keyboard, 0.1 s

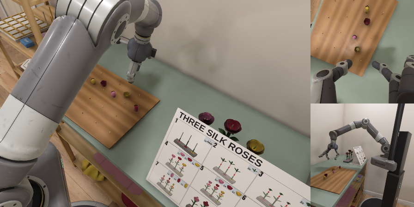R -70 612 733, -20 98 7, 27 -1 96, 56, tips 0 -41 176, 30 122 159, 0 39 178, -30 125 157. Camera 764, 2 74 67, 100 -3 0

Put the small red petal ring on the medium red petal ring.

> a20 f6 w9
